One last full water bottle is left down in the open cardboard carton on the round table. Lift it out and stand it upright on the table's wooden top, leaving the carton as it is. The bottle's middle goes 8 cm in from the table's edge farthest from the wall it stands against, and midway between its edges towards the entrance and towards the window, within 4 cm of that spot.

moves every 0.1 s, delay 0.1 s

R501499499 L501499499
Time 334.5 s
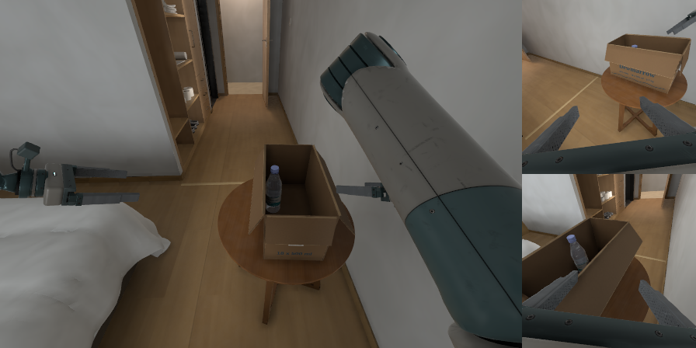C538 R576606367454555569588525540128e541517330 L404597359565552556566499425128e351608251

L506498501
L515497505500502501500
L529496511499504503500
L543495517499506505489
L553494521498508506500
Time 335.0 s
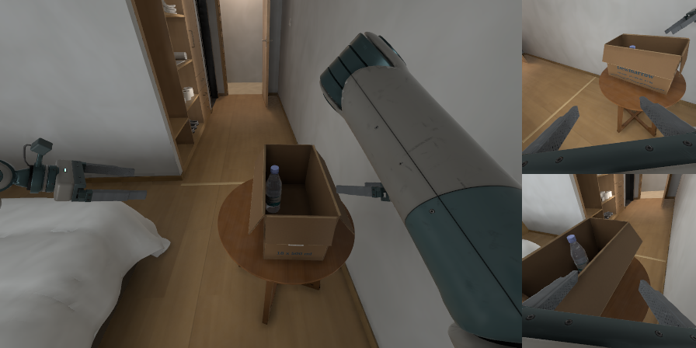C538 R576606367454555569588525540128e541517330 L413596363565554553563500422117e353607259

L558494522498510507489e526495562
L560493523497511508500e532493567
L561494522497512509487e537490568
L561494522497513510500
L561494522497514510487
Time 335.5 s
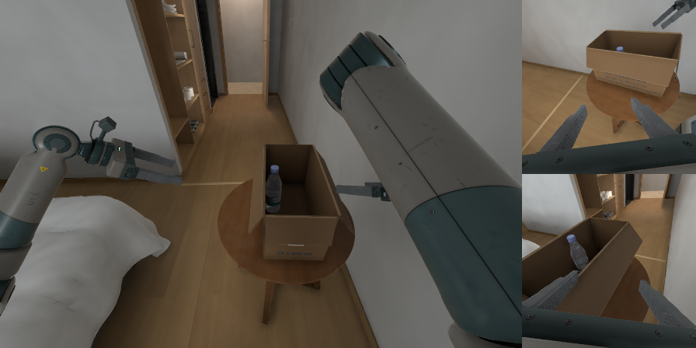C538 R576606367454555569589525540128e541517330 L440594373566565538547503412093e367603288

L560493522497515511500
L560493522497515511489
L560494522497515511500
L560494522497514511491
L559494523497513511500
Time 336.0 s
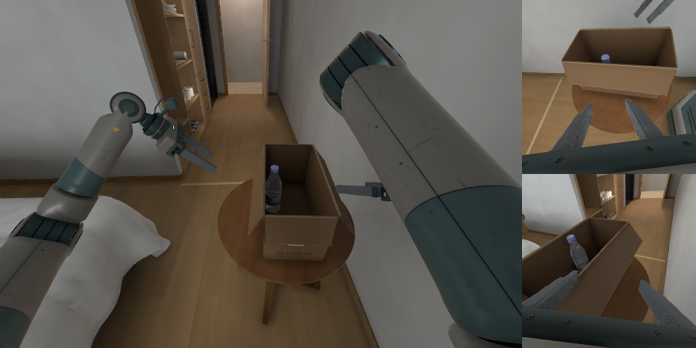C538 R576606367454555569589525540128e541517330 L467592384561577518524504403060e389590314

L559494523497513510500e565466541
L559496522497512509500e568467536
L559498522498512508500
L558504521499510508500
R500499499 L555510519499508507497
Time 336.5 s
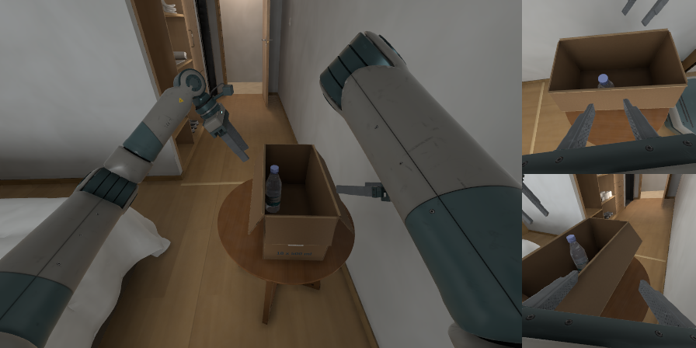C538 R576606367454555569588525540128e541517330 L491590394552585504505501400060e413577328

L545515514499505505497
L531516508500503502500
L517513504
L506507501501500500500
hold
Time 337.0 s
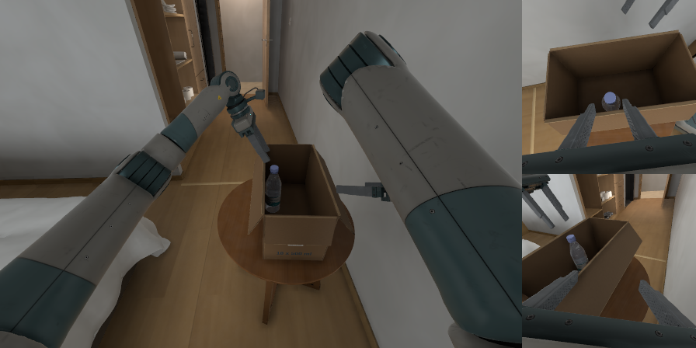C538 R576606367454555569588525540128e541517330 L508597399547588499498499400057e434570333

hold
hold
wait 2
L499498498
hold
hold
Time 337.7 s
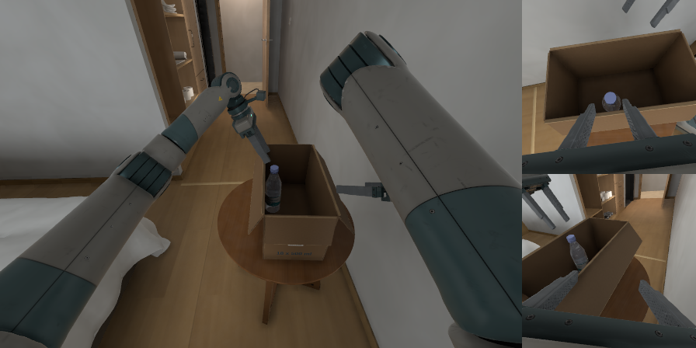C538 R576606367454555569588525540128e541517330 L507597399547588499498500400057e433570333

hold
L503506498
L507513497
L512523496
L515528497500500499500
L515527497
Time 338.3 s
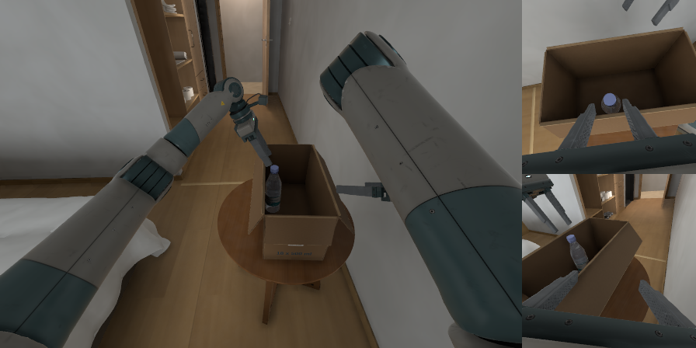C538 R576606367454555569588525540128e541517330 L510603398547588499498500400057e435574332

L512522498
L509516498
L507513499
L504507499
L502502499
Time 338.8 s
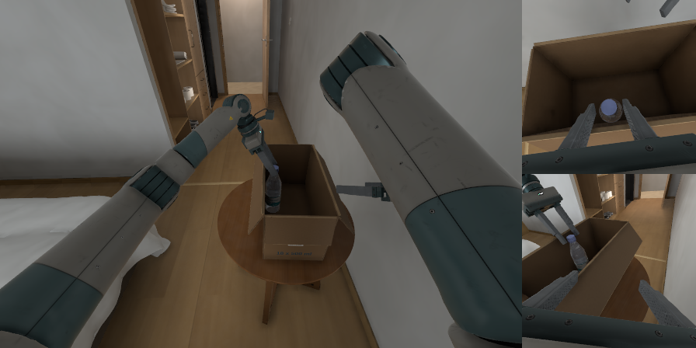C538 R576606367454555569588525540128e540517330 L515611398547588499498500400057e437578332

L500499499501500500500
L500499499501500500460
L499499499500500500460
L499499499500500500460
L499499499500500500469
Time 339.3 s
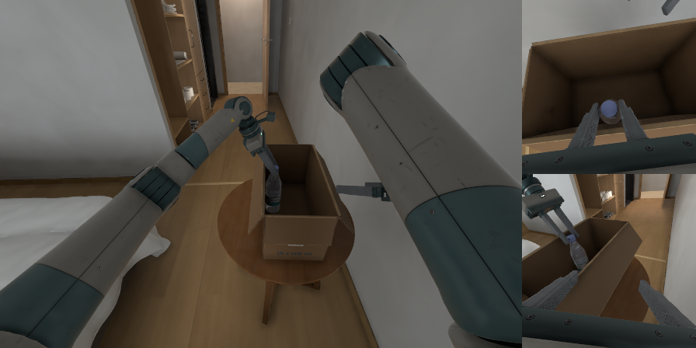C538 R576606367454555569588525540128e541517330 L516612398547588499498500400030e437579332

hold
hold
L501490499e507496501
L502479498
L505462498
L505447498
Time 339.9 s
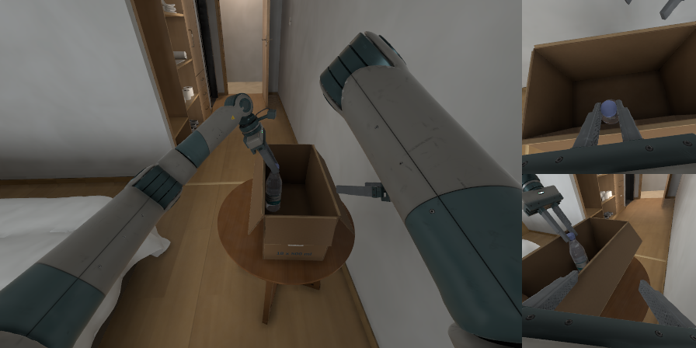C538 R576606366454555569588525540128e540517329 L516607397547588499498500400030e439576332

L505438498
L504433498500498500500
L502432499501494500500
L500432499501489500500
Re499503501 L499432499501485499500e507463500
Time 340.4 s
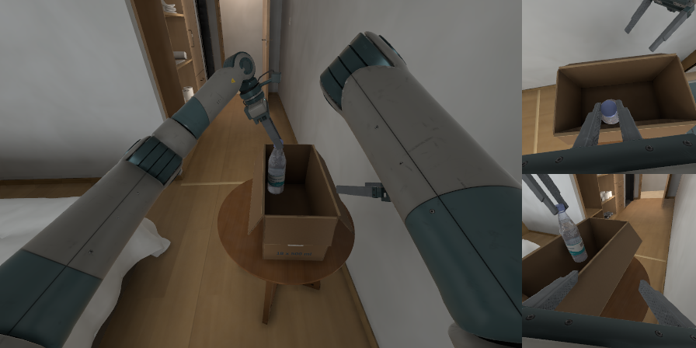C538 R576606366454555569588525540128e540517329 L518579397547588503505500400030e442557334

L498432499500483499500
L496433499500481499500
L490437498500479500500
L474448496501478500500e481471497
L458461493501478500500e461481496
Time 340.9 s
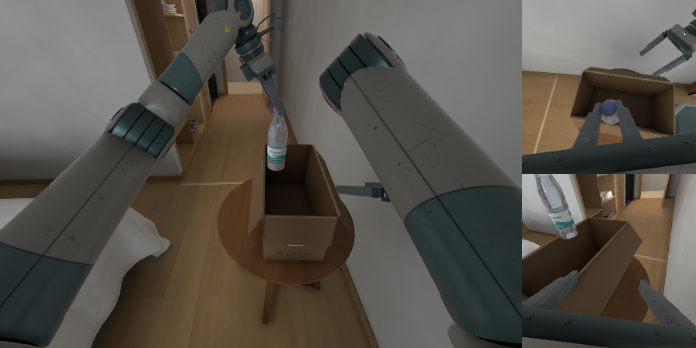C538 R576606366453555569588525540128e540517330 L516553397545588515532500405030e443543333

L445477492500478499500e443489494
L440488490500479499500e436491491
L438499489499479499500e435497488
L439509489499479500500e440507487
L445524490499479500500
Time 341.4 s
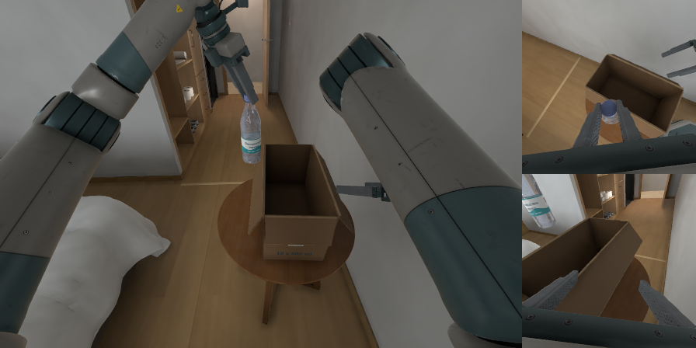C538 R576606367453555569588525540128e541517330 L489546394536588531565500424030e413538329

L454538492499480500500
L469551495500482500500
L481558496500485500500
L492561497499488500500
L497562498499492500500
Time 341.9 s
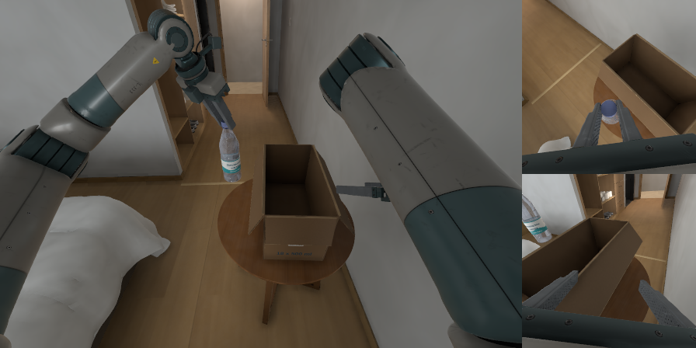C538 R576606367454555569588525540128e541517330 L475570392526588540583500445030e397554324

L500562498
L500562498500498500500
L500559498
L500554498
L500541498
